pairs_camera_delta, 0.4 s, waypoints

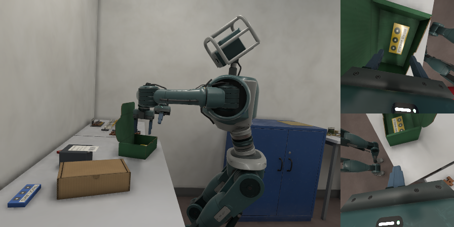R -72 57 1471, -18 83 -53, -98 -10 17, 0. L -154 99 1215, -8 99 14, 98 11 -17, 71. Base. Camera 379, 8 -99 -12

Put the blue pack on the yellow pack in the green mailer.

R: position x=+0 y=+0 z=+0 rotation rx=+0.1 ry=+0.0 rz=+0.1 grip=+1 | L: position x=-29 y=-11 z=-161 rotation rx=+0.2 ry=-6.2 rz=-1.3 | base forward=+0 left=+0 turn_left=+0.0
